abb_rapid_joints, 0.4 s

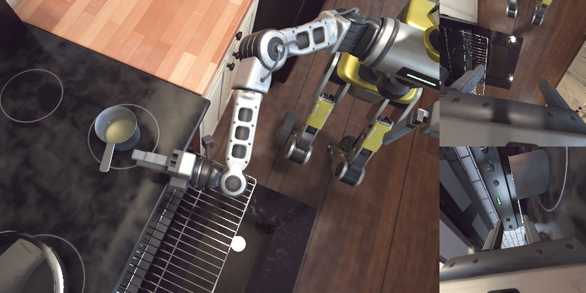R joints 114 36 -141 66 -144 94 -159, 586 -543 403, 18 -98 0, 0 0 -100, 39. L joints 148 -16 -129 36 -16 111 -135, 400 -54 557, 0 0 -100, 0 100 0, 110. Torso joints 257. Camera 701 -340 1019, -33 -9 -94, -40 92 5
T_ROB_R: MoveAbsJ [114.2,36.3,-140.5,66.0,-144.4,93.8,-158.5], vmax, fine, tool0;
T_ROB_R: g_MoveTo 38.7;
T_ROB_L: MoveAbsJ [148.1,-15.9,-129.4,35.8,-16.3,111.1,-135.2], vmax, fine, tool0;
T_ROB_L: g_MoveTo 110.0;
Set_torso [257.4];

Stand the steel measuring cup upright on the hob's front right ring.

T_ROB_R: MoveAbsJ [117.5,35.0,-139.7,69.2,-142.9,97.8,-160.3], vmax, fine, tool0;
